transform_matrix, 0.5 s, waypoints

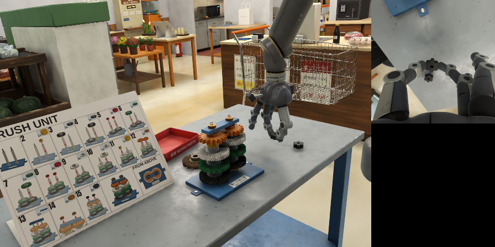R 521 56 873, 0 0 -100, 99 -17 0, 26, tips 0 -29 175, 30 97 176, 0 20 177, -30 97 176. Base. Camera -225 771 1306, 83 -43 -35, -49 -87 -9
matrix: 0.171 0.985 0.004 0.521 0.985 -0.171 0.001 0.056 0.002 0.003 -1.000 0.873; gripper: 0.026; thumb: 0.000 -0.029 0.175; index: 0.030 0.097 0.176; middle: 0.000 0.020 0.177; ring: -0.030 0.097 0.176
base: 0.000 0.000 0.000

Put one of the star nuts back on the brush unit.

matrix: -0.766 0.643 0.001 0.537 0.643 0.766 0.003 0.122 0.001 0.002 -1.000 0.977; gripper: 0.011; thumb: 0.000 -0.016 0.172; index: 0.030 0.096 0.176; middle: 0.000 0.000 0.169
